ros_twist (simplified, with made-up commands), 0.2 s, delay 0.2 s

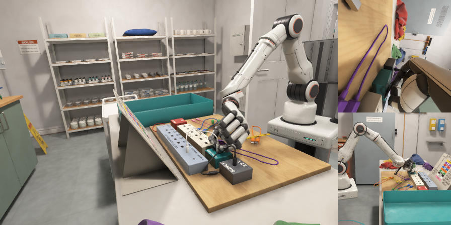R 764 16 77, 85 -8 -51, 14 99 8, 0, tips 25 54 154, 27 79 156, 9 61 97, -14 57 87, -30 57 78. Base. Camera 1209 407 388, -53 -80 -29, -82 57 -6

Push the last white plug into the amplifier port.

twist: {linear: {x: -0.001, y: 0.004, z: -0.028}, angular: {x: 0.00, y: 0.00, z: 0.00}}
gripper: {position: 0.000}
thumb: {thumb_x: 0.000, thumb_y: 0.000, thumb_z: 0.000}
index: {index_x: 0.000, index_y: 0.000, index_z: 0.000}
middle: {middle_x: 0.000, middle_y: 0.006, middle_z: -0.013}
ring: {ring_x: -0.004, ring_y: 0.003, ring_z: -0.012}
little: {little_x: -0.003, little_y: 0.004, little_z: -0.010}
cmd_vel: {linear: {x: 0.000, y: 0.000}, angular: {z: 0.00}}
